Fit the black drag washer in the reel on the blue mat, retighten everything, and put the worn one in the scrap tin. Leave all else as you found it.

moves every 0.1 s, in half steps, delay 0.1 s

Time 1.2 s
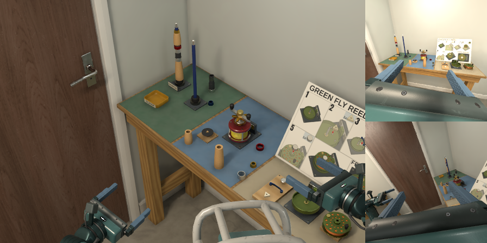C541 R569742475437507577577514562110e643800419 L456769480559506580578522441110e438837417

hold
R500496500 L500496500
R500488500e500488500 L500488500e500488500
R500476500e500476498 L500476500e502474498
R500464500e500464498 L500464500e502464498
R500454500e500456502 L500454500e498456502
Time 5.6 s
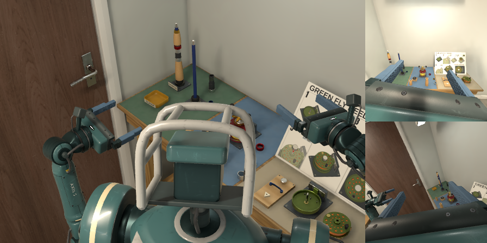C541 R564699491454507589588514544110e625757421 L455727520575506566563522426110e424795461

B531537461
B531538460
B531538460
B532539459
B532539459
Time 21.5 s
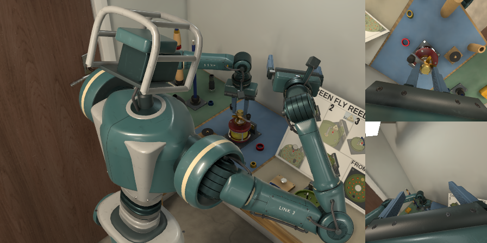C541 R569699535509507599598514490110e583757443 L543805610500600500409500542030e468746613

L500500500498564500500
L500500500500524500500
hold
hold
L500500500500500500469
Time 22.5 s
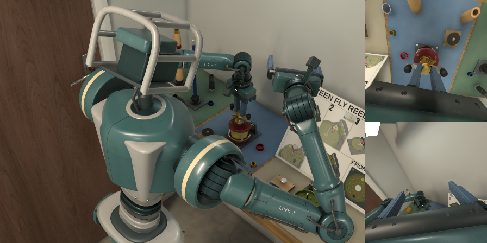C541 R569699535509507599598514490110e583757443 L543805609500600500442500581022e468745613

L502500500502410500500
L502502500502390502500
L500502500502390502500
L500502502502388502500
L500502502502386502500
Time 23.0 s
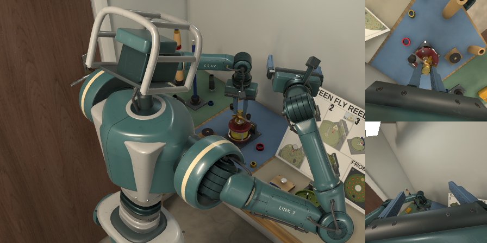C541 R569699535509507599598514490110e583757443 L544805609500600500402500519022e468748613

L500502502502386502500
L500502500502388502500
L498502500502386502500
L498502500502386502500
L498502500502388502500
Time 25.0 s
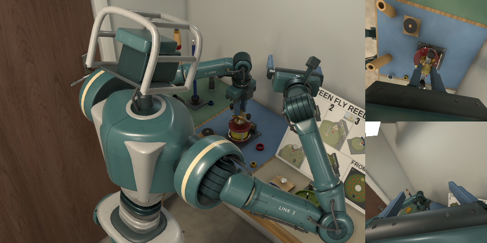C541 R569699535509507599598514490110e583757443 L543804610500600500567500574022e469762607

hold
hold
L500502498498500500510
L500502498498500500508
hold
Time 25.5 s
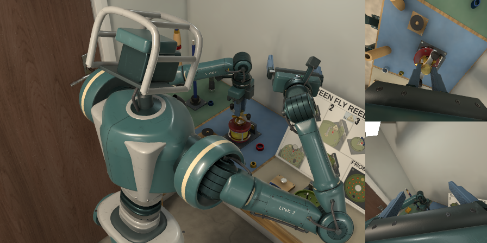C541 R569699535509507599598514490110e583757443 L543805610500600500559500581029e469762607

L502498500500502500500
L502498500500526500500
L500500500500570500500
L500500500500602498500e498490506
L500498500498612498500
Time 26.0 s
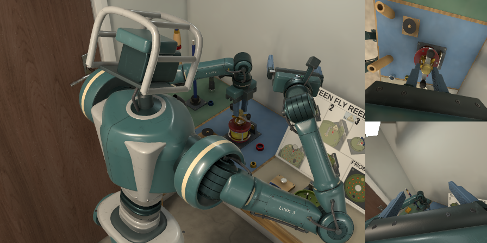C541 R569699535509507599598514490110e583757443 L544805610500600500582500557030e469761607

L500500500498614500500
L500500500498612500500
L500500500498612498500
L500500500498614498500
L500500500500612498500
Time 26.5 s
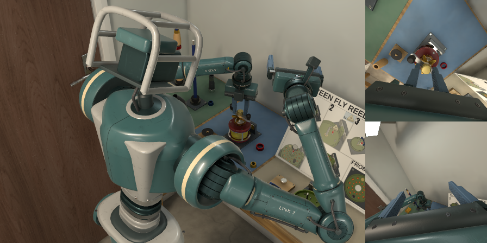C541 R569699535509507599598514490110e583757443 L544805609500600500591500458030e469757609

L500500500500612498500
L500498500498612498500
L500500500498614500500
L500500500498614500500
L500500500498612498500
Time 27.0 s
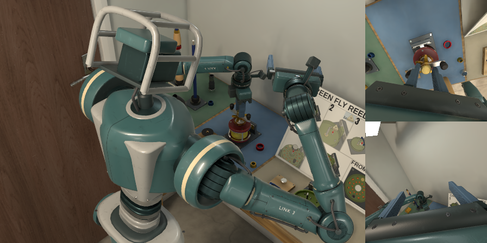C541 R569699535509507599598514490110e583757443 L544805609500600500508500400030e468753611

L500500502498612498500
L500500502500612498500
L500500500500612500500
L500500498498614500500
L502498498498614500500
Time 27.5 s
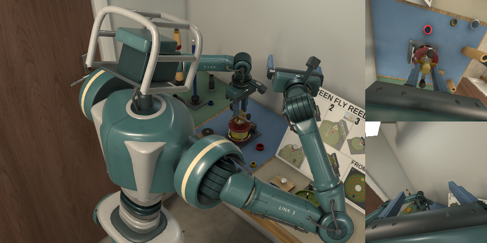C541 R569699535509507599598514490110e583757443 L543805610500600500418500442030e468749612

L500500500498614498500
L500500500498614498500
L500500500498612500500
L500500500500612500500
L500500500500612498500
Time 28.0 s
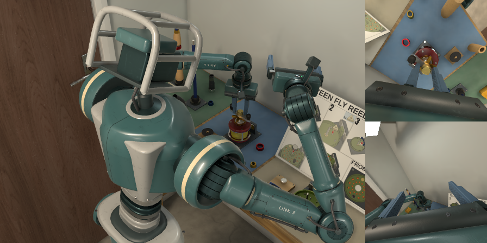C541 R569699535509507599598514490110e583757443 L544805609500600500409500542030e469747613

L500500500498588500500
L500500500498544500500
L500500500500512500500
hold
hold
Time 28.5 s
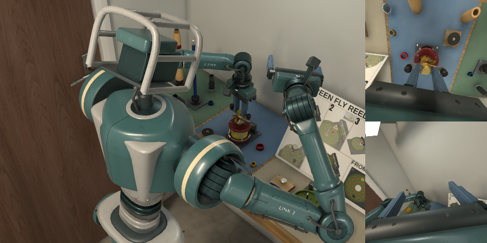C541 R569699535509507599598514490110e583757443 L543805609500600500441500581030e469745613

L500500500500500500469
hold
hold
hold
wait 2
L500500500500474500500
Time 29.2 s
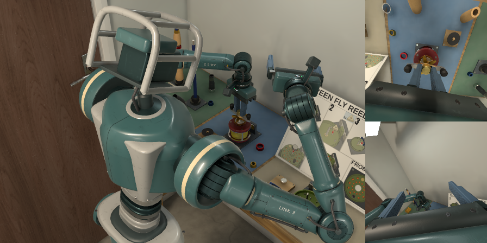C541 R569699535509507599598514490110e583757443 L543805609500600500441500581022e469745613

L500500500500430500500
L500500500502398500500e498514498
L500500500502390502500
L500500500502388502500
L500500500502386502500
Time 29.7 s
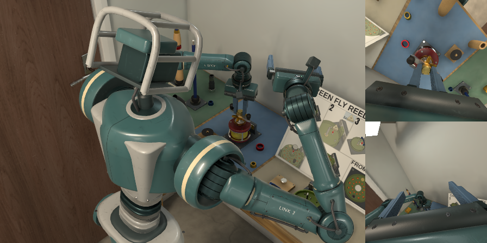C541 R569699535509507599598514490110e583757443 L543805609500600500408500539022e468747613

L500500500502386502500
L500500500500388502500
L498500500500388502500
L498500500502386502500
L498500500502386502500
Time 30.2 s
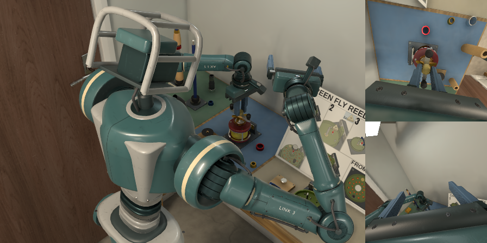C541 R569699535509507599598514490110e583757443 L544805609500600500420500440022e468750612

L498500500502386502500
L498500500500388502500
L498500500500388502500e502520492
L498500500502386502500
L498500500502386502500
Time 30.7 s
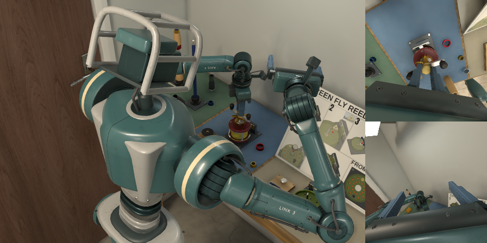C541 R569699535509507599598514490110e583757443 L544804610500600500522500402022e468753611

L498500500502388502500
L498500498502388502500
L498500498502388502500
L498500498502386502500
L498500498500388502500
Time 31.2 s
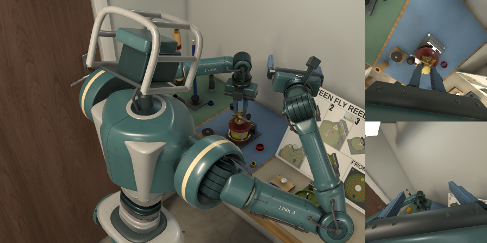C541 R569699535509507599598514490110e583757443 L544804610501600500596499471022e468757610

L498500498500388502500
L498500498500388502500
L500500498500388504500
L500500498500412504500
L500500498500456502500
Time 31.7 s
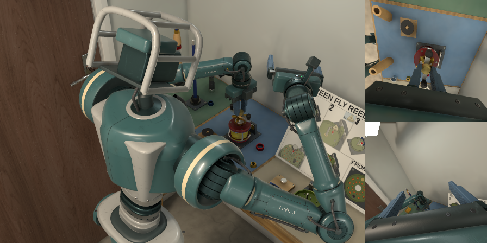C541 R569699535509507599598514490110e583757443 L544804610500600500573500568022e469761607

hold
hold
L500500498498500500510
L500500498498500500508
L500500500
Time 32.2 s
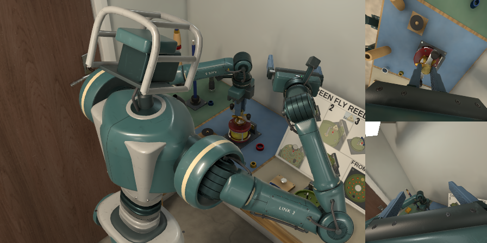C541 R569699535509507599598514490110e583757443 L543804609500600500559500581027e469762607

hold
L500500502500508500500
L500500500500548500500
L500500500500588498500
L500500500500608498500
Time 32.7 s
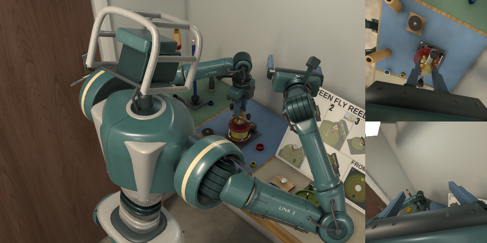C541 R569699535509507599598514490110e583757443 L543804609500600500570500571030e469761607

L500500500498612500500
L500498500498612500500
L500500500498612498500
L500500502498614498500
L500500500500612498500
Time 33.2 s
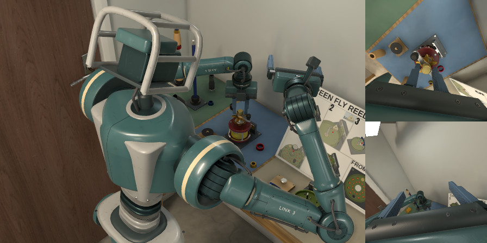C541 R569699535509507599598514490110e583757443 L544804609500600500597500477030e469756610

L500500500498612498500
L500500500498614500500
L500500500498612500500
L500500500500612498500
L500500500498612498500e496492504
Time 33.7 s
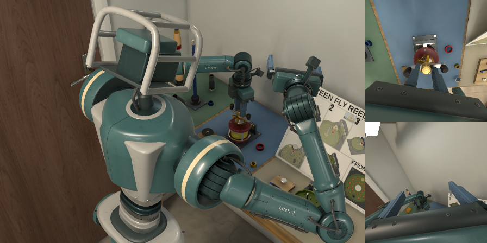C541 R569699535509507599598514490110e583757443 L544804609500600500529500404030e469752611

L500498502498612498500
L500500500498614498500
L500500500500614500500
L500500500500614500500
L500498500498612498500
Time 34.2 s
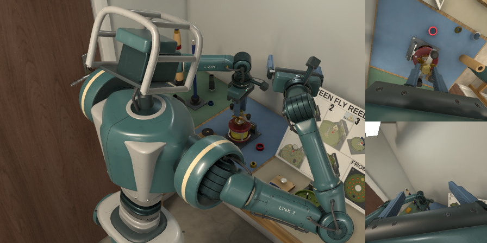C541 R569699535509507599598514490110e583757443 L543805610500600500432500427030e468750612

L500500500498612498500
L500500500498614500500
L500500500498614500500
L500500500498612500500
L500500500500614498500
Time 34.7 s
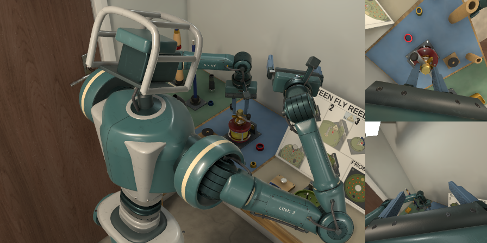C541 R569699535509507599598514490110e583757443 L543804610500600500402500522030e468747613

L500500500500606498500
L500500500500566500500
L500500500500526500500
hold
hold
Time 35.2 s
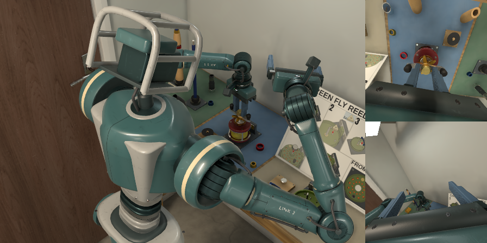C541 R569699535509507599598514490110e583757443 L543804609500600500441500581030e468745613

L500500500500498500469
hold
hold
hold
L500500500500492500500
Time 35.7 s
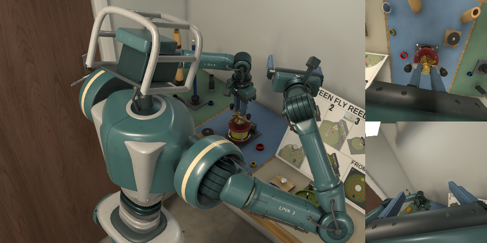C541 R569699535509507599598514490110e583757443 L543804609500600500441500581023e468745614

L500500500500454502500
L500500500500412502500
L500500500500392500500
L500500500502388500500
L500500500502386502500e500514496
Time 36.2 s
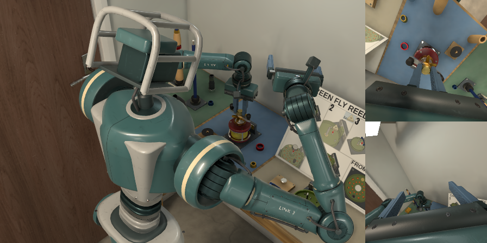C541 R569699535509507599598514490110e583757443 L543804609500600500408500539022e468746613

L500500500502388502500
L500500500502388502500
L500500500500388502500
L498500500500388502500
L498500500500386502500
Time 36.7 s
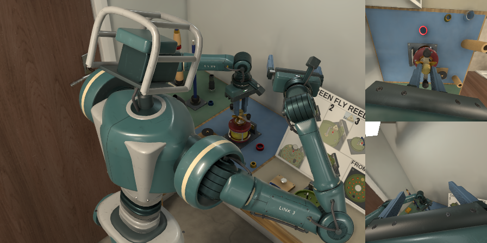C541 R569699535509507599598514490110e583757443 L544804609500600500420500440022e468749612

L498500500502386502500
L498500500502388502500
L498500500500388502500
L498500500500386502500
L498500500502388502500e502518492
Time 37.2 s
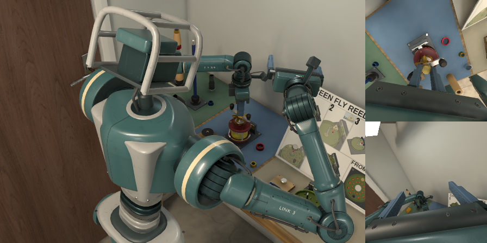C541 R569699535509507599598514490110e583757443 L544804610501600500512500401022e468752612

L498500500502388502500
L498500500500388502500
L498500498500386502500
L498500498502388504500
L498502498502388504500
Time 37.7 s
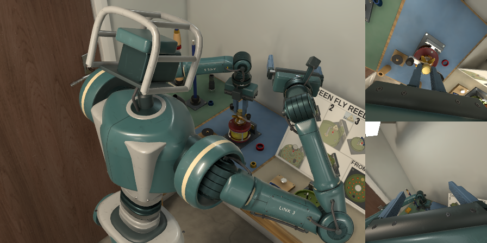C541 R569699535509507599598514490110e583757443 L544804610501600500592499461022e468756610

L498502498500388502500
L498502498500388502500
L500502498500386502500
L500502498500394502500
L500502498500434502500
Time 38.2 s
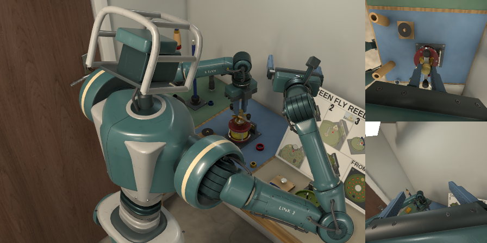C541 R569699535509507599598514490110e583757443 L544804610501600500580500560022e469760608

L500502498500476502500
hold
hold
L500502498498500500510
L500502498498502500509
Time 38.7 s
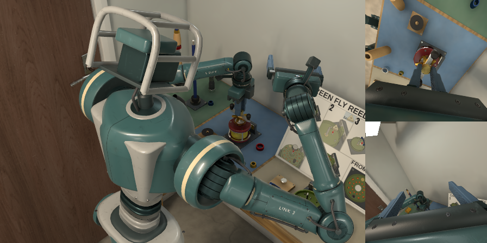C541 R569699535509507599598514490110e583757443 L543804610500600500559500581022e469761607

L500500500500502500500
hold
L500498502500508500500
L500500500500546500500e500498500
L500500500500588500500
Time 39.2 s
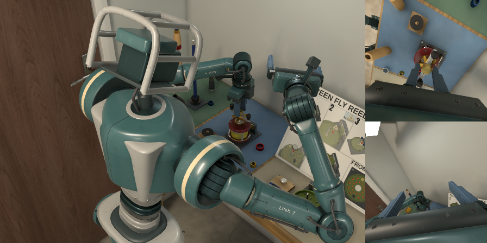C541 R569699535509507599598514490110e583757443 L543804610500600500561500579031e469761607

L500500500498608500500
L500500502498612498500
L500500500498612498500
L500500500498614498500
L500500500498614498500
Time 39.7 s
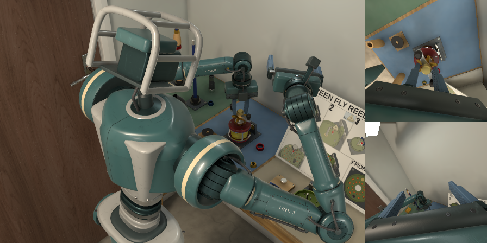C541 R569699535509507599598514490110e583757443 L543804610500600500600500498031e469758609

L500500500500612500500
L500500500500612500500
L500498500498612498500
L500500500498612498500
L500500500498612498500
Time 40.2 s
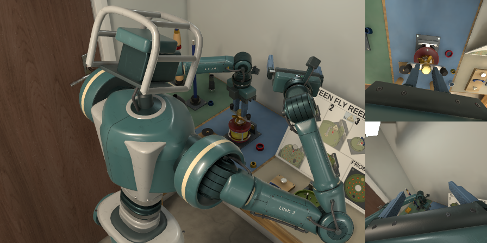C541 R569699535509507599598514490110e583757443 L543804609500600500548500412031e468753611

L500500500498612500500
L500500500498612500500
L502498500498612498500
L500500500498612498500
L500500500500612498500
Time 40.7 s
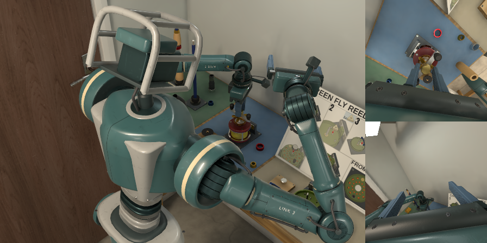C541 R569699535509507599598514490110e583757443 L544804609500600500448499414031e468750612

L500500500500614498500
L500500500498614500500
L500500500498612500500
L500500500498612498500
L500500500498612498500
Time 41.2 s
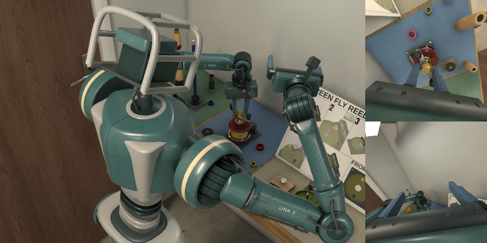C541 R569699535509507599598514490110e583757443 L543804609500600500400500502031e469747613

L500500500500612500500
L500500500500604500500
L500500500500566500500
L500500500500524500500
hold
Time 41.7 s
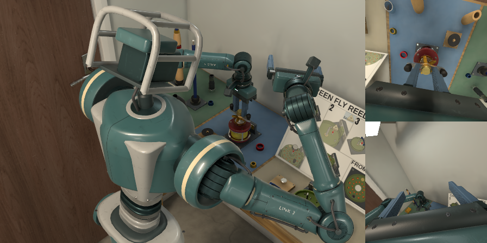C541 R569699535509507599598514490110e583757443 L543804609500600500440500580031e469745613

hold
L500500500500500500468
hold
hold
L500500500
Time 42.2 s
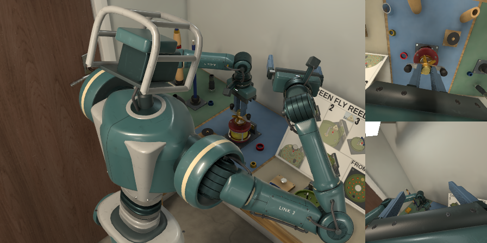C541 R569699535509507599598514490110e583757443 L543804609500600500441500581023e469745613

L500500500500492500500
L500500500500454500500
L500498500500414500500
L500498500500396500500e498514498
L500498500502394500500
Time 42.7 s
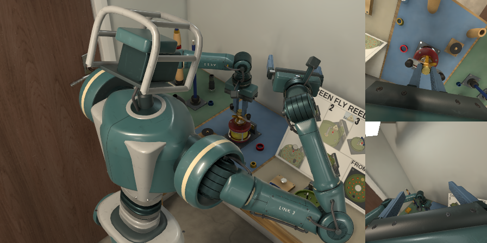C541 R569699535509507599598514490110e583757443 L543804609500600500419500558022e469745613

L500498500502392502500
L500498502500390502500
L500498502500392502500
L500498502502392502500
L500498500502392502500
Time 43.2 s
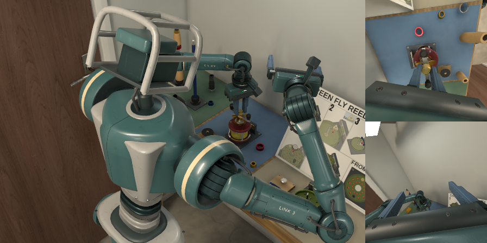C541 R569699535509507599598514490110e583757443 L544804609500600499411500454022e468748613

L498498500502392502500
L498498500502392502500
L498498500502392502500
L498498500502392502500
L498498500502392502500
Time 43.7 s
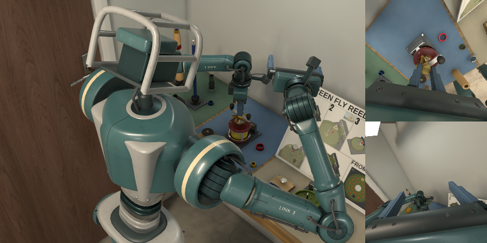C541 R569699535509507599598514490110e583757443 L544804610500600500491500400022e468751612

L498500500502394502500
L498500500502394502500e500520492
L498500500502392502500
L498500500502392502500
L498500500502392502500
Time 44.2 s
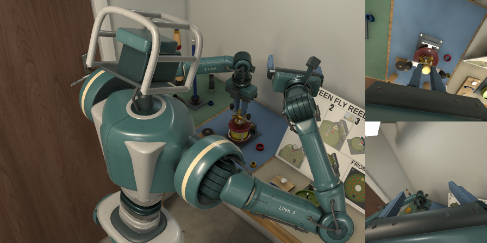C541 R569699535509507599598514490110e583757443 L544804610500600500579500438022e468755610

L498500500502390502500
L498500498502392502500
L498500498500392502500
L500500498500392502500
L500500498500394502500
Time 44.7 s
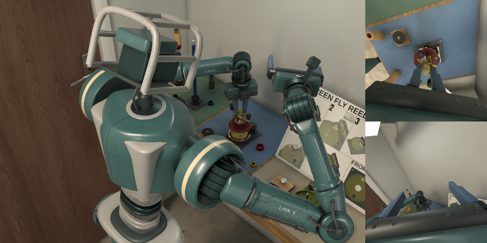C541 R569699535509507599598514490110e583757443 L544804610501600500594499533022e468759609

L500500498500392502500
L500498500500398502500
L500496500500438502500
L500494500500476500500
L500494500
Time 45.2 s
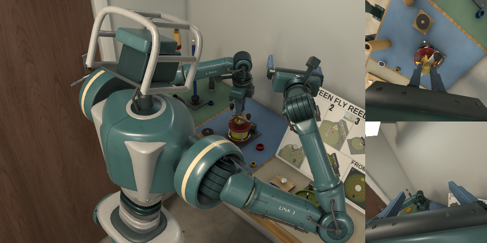C541 R569699535509507599598514490110e583757443 L543804610500600500544500590022e469762607

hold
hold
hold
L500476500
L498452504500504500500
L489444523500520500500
